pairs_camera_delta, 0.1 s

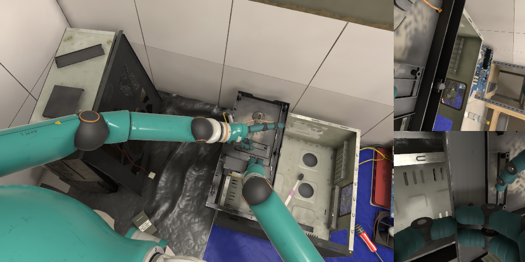R 167 130 915, 11 -5 99, 26 -96 -8, 0, tips 0 -11 131, 12 4 129, -12 5 129. L 214 16 942, 88 8 48, 46 -42 -78, 126, tips 0 75 145, 12 -74 146, -12 -74 147. Camera 1163, 0 -41 -91

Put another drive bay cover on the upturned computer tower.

R: position x=+7 y=-8 z=-53 rotation rx=-0.1 ry=+0.0 rz=+0.0 thumb thumb_x=+0 thumb_y=+4 thumb_z=-2 index index_x=+0 index_y=-3 index_z=-1 middle middle_x=+0 middle_y=-2 middle_z=-1 | L: position x=+0 y=-2 z=-3 index index_x=+0 index_y=+0 index_z=+0 middle middle_x=+0 middle_y=-1 middle_z=-1
